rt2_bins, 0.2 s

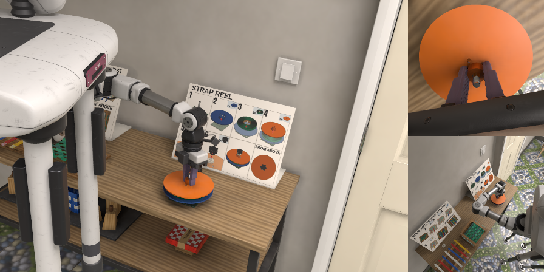R 447 -394 67, -1 0 -100, -71 -70 1, 23. Base. Camera -842 -458 872, 90 2 -44, 7 -99 9

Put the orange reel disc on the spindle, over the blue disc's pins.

0 128 128 128 128 128 128 158 128 128 128
